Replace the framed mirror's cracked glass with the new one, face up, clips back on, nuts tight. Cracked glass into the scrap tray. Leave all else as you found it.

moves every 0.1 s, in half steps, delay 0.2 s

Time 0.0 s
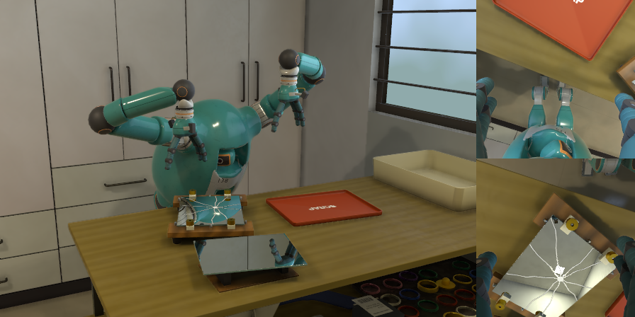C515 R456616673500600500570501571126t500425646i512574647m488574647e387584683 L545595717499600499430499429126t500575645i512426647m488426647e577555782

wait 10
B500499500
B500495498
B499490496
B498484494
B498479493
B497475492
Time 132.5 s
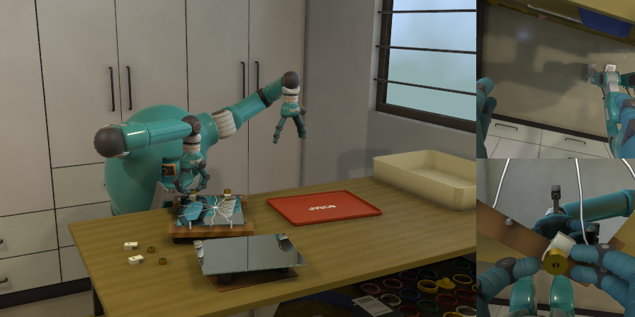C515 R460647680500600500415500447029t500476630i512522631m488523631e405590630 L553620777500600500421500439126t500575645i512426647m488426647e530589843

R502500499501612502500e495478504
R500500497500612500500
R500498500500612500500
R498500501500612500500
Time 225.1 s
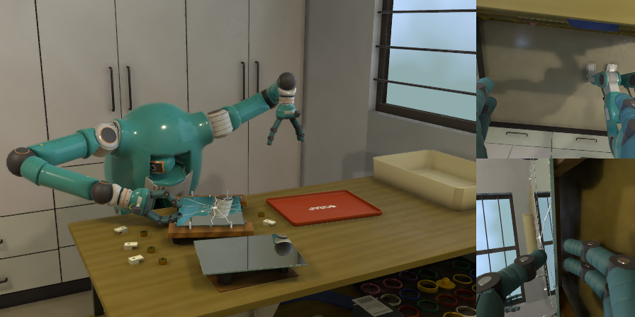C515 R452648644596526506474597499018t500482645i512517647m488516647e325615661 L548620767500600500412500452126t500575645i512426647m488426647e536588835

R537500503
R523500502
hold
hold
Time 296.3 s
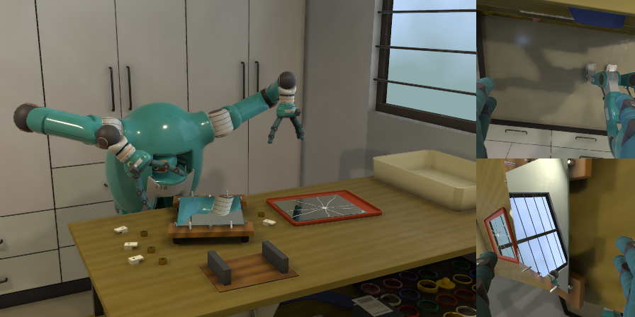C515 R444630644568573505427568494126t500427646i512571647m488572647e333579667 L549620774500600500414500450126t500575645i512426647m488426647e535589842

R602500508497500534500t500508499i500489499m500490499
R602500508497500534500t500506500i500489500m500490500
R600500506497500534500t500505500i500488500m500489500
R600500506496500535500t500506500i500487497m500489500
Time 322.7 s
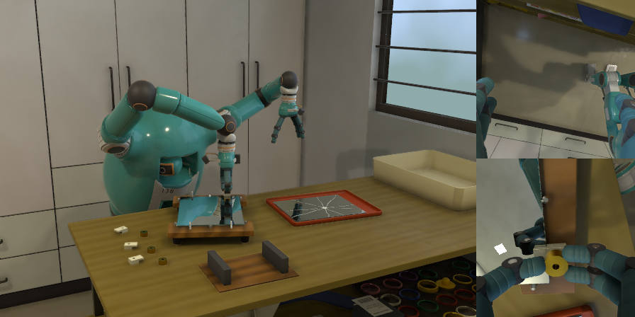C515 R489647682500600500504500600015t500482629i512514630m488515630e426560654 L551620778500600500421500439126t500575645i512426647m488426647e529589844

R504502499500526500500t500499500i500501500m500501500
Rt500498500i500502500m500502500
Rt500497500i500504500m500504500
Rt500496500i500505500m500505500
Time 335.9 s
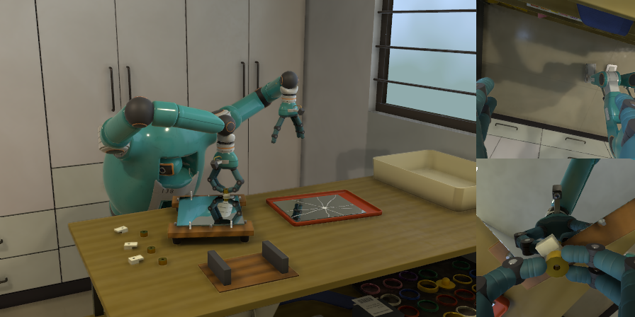C515 R489647682500600500416500555015t500483629i512514630m488517631e425571646 L551620778500600500421500439126t500575645i512426647m488426647e529589844

R504498505502612499500e501466523
R505498503500612497500
R505498503500612497500
R506498500502604499500t500506497i500496498m500493496
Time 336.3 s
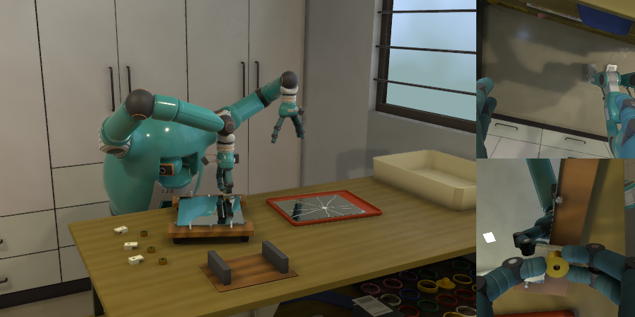C515 R488647682500600500483500599015t500483629i512513630m488517631e426565650 L551620778500600500421500439126t500575645i512426647m488426647e529589844

R506496500500568500500t500502499i500499500m500497499
R504496499500526500500t500499500i500501500m500501500
Rt500498500i500502500m500502500
R504498499t500497500i500504500m500504500
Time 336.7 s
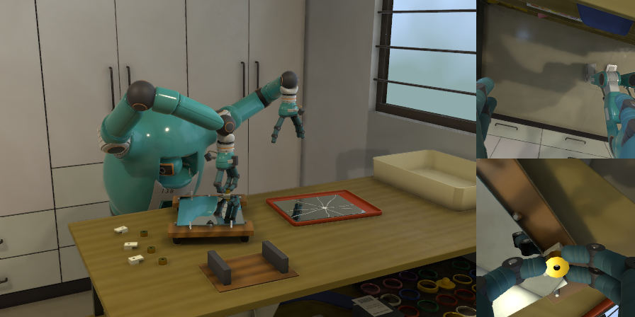C515 R489647683500600500550500587015t500483629i512514630m488517631e426559654 L551620778500600500421500439126t500575645i512426647m488426647e529589844

Rt500496500i500505500m500505500
Rt500495500i500508500
Rt500497500i500506500
Ri500503500
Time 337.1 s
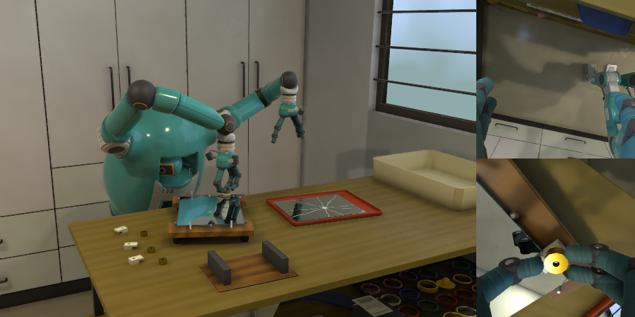C515 R489646683500600500552500585022t500479629i512517630m488520631e426559654 L551620778500600500421500439126t500575645i512426647m488426647e529589844

hold
hold
hold
R500502500500454500500
R498502501498408501500
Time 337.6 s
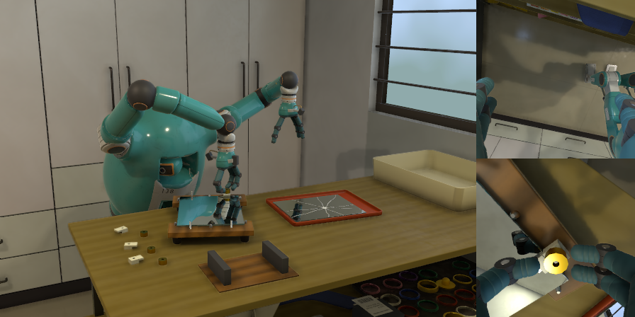C515 R489647683500600500552500585029t500476629i512522630m488523631e426559654 L551620778500600500421500439126t500575645i512426647m488426647e529589844

R499500498498388501500
R500500500500388500500e498524483
R500502500500388500500
R498500501497388500500
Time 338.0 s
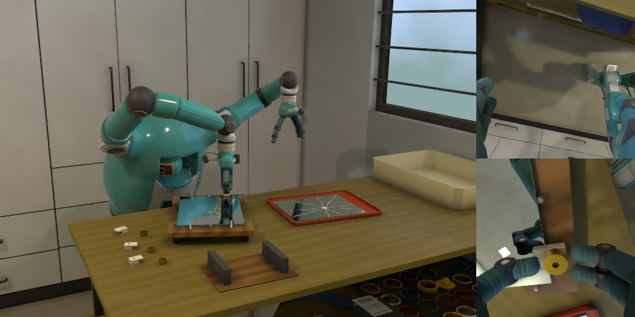C515 R489647683500600500490500600029t500476629i512522630m488523631e426564651 L551620778500600500421500439126t500575645i512426647m488426647e529589844

R500500500497388500500
R500500500500390500500
R500502500500388500500
R500500500498388501500e502520490
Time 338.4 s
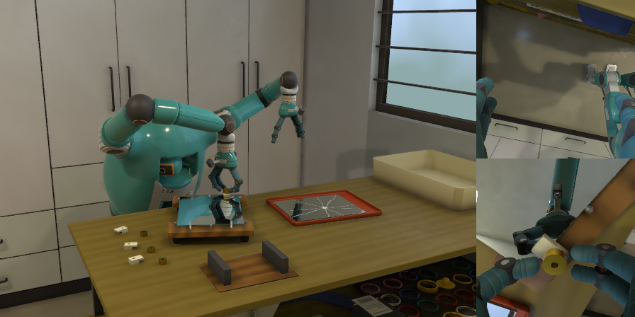C515 R489647683500600500420500560029t500476629i512522630m488523631e426569647 L551620778500600500421500439126t500575645i512426647m488426647e529589844

R500500503498388501500
R500500503498388501500
R500502500498388501500
R500500500500388500500e503518495
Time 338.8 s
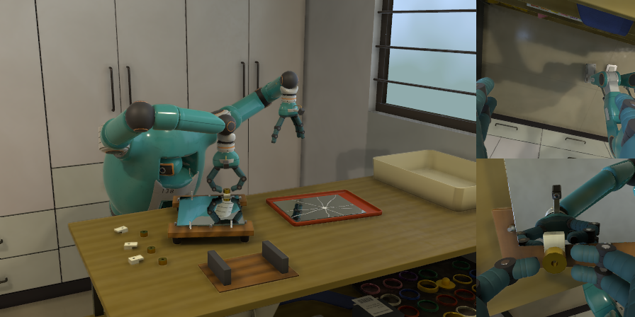C515 R489646683500600500402500482029t500476629i512522630m488523631e426574645 L551620778500600500421500439126t500575645i512426647m488426647e529589844

R500500500500388500500
R498500501500388500500
R498502501500388500500
R500502500500388500500e505518496
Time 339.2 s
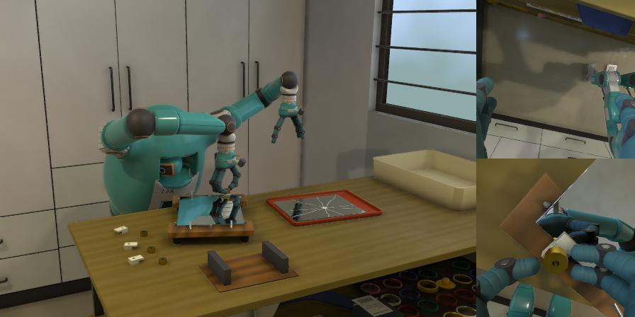C515 R489646683500600500447500415029t500476629i512522630m488523631e426579643 L551620778500600500421500439126t500575645i512426647m488426647e529589843

R500500500498388501500
R500500500498388501500
R500500500500388500500
R500500500500388500500e499512496
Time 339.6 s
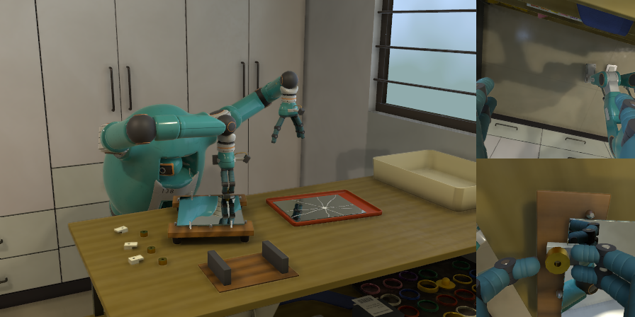C515 R489647683500600500527500404029t500476629i512522630m488523631e427584642 L551620778500600500421500439126t500575645i512426647m488426647e529589844

R500500500500388500500
R500500500500388500500t500505500i500496500m500495499
R500502500500388500500t500506500i500495500m500494499
R498502501498396501500
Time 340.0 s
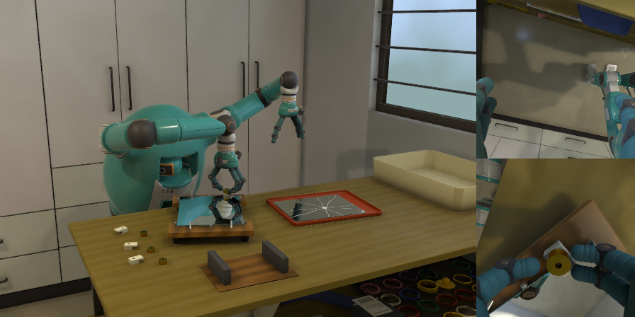C515 R489646683500600500589500454029t500476629i512522630m488523631e427587641 L551620778500600500421500439126t500575645i512426647m488426647e529589844

R498500501498434501500i500495500m500495500e504502502
R501500502500476500500t500502500i500495500m500501500
Rm500501500
R498500501500500500500t500501499i500499499m500497498
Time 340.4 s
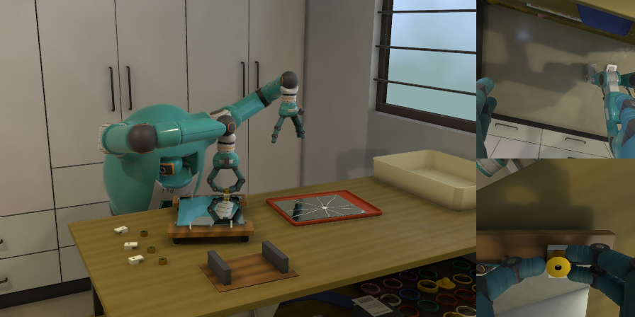C515 R489647683500600500599500513018t500482629i512517630m488518631e428590640 L551620778500600500421500439126t500575645i512426647m488426647e529589844

R500500500500508500500t500506496i500495497m500491496
R500500500500546500500t500509494i500493495m500488495
R500500500500588500500t500508495i500493496m500490495
R499498498500608500500t500509496i500493497m500489496e497484503
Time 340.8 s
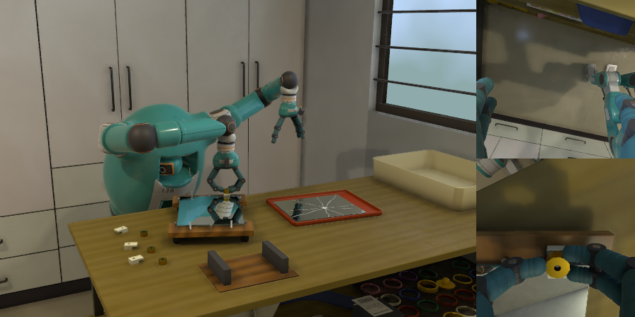C515 R489647683500600500600500507016t500483628i512514630m488517630e428590640 L551620778500600500421500439126t500575645i512426647m488426647e529588844

R499498498500612500500i500492497m500488496
R496498498500612500500t500510495i500491496m500487495e494480502
R496500498500614500500t500511494i500490495m500486494
R496500498502614499500
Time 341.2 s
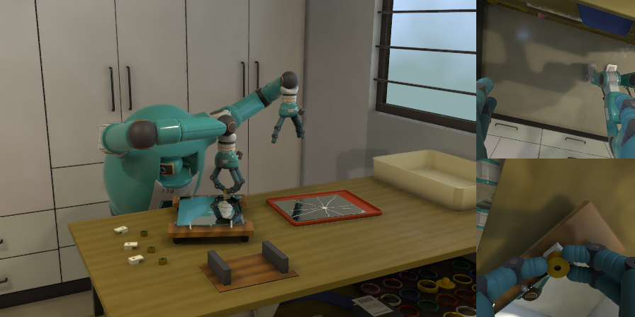C515 R490647683500600500576500435015t500484628i512514630m488517631e428588641 L551620778500600500421500439126t500575645i512426647m488426647e529589844

R496500498503614500500t500510495i500492496m500487494e495480504
R494500500503612500500t500509496m500488495
R494500500500612500500t500508496i500493496m500489495
R496500501500612500500i500493497e497480505
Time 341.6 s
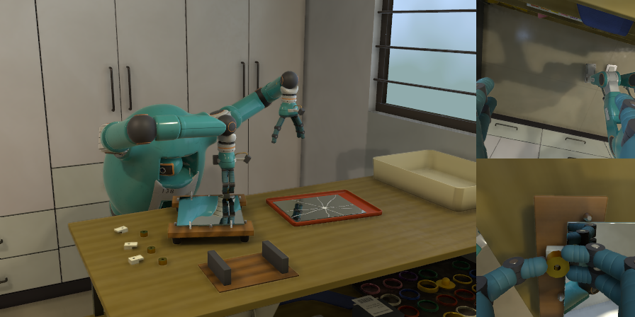C515 R490647683500600500503500400015t500483629i512514630m488517631e427584642 L551620778500600500421500439126t500575645i512426647m488426647e529589844

R496500501503612500500t500508496i500494497m500490496
R497500503503614500500t500507496e495476507
R497500503502614499500
R498500504502612499500m500491496
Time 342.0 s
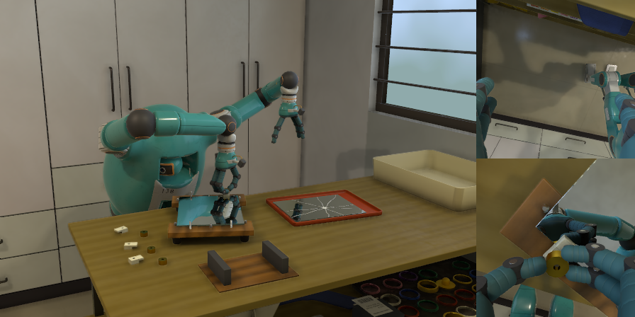C515 R489647683500600500429500430015t500483629i512513630m488517631e427580643 L551620778500600500421500439126t500575645i512426647m488426647e529589844

R498500504502614499500e499476511
R498500504502614499500t500507497
R500500506502612499500i500495498
R500500506502612499500e500472516
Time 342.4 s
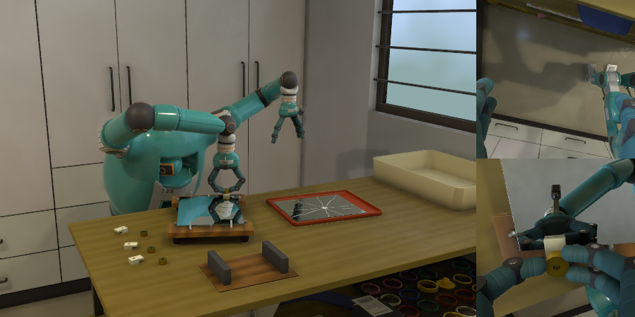C515 R489647682500600500400500506015t500483629i512513630m488517631e426575645 L551620778500600500421500439126t500575645i512426647m488426647e529589844

R502500506502612499500
R502500506499612498500
R504498505499612498500
R505498503502614499500e503468521
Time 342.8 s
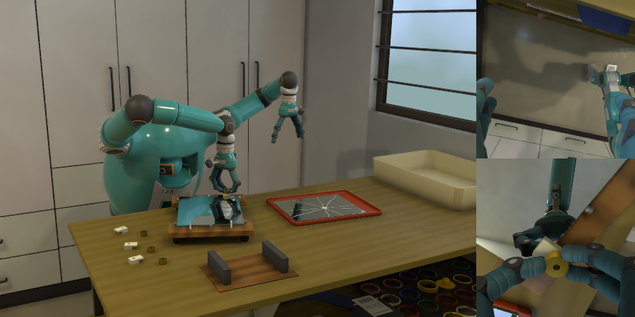C515 R488647682500600500437499577015t500483629i512513630m488516631e425569647 L551620778500600500421500439126t500575645i512426647m488426647e529589843

R505498503502612499500
R507498502500612497500m500492496
R506498500500606497500t500505497i500497498m500494497
R506498500500566497500t500502499i500499499m500498499
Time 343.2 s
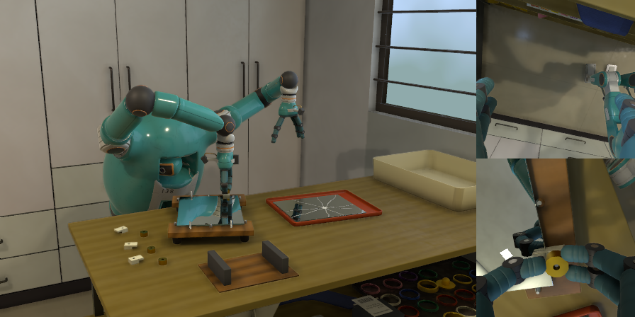C515 R488647683499600500514500599015t500483630i512513631m488516631e426563651 L551620778500600500421500439126t500575645i512426647m488426647e529589844

R504498499500524500500t500499500i500501500m500501500
R504498499t500498500i500502500m500502500
Rt500497500i500504500m500504500
Rt500496500i500505500m500505500
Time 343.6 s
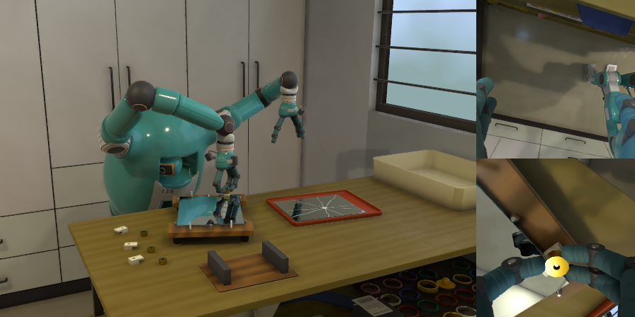C515 R488647683500600500552500585017t500482630i512514631m488517632e426560654 L551620778500600500421500439126t500575645i512426647m488426647e529589844

Rt500494500i500508500
Rt500497500i500506500m500503499
hold
hold
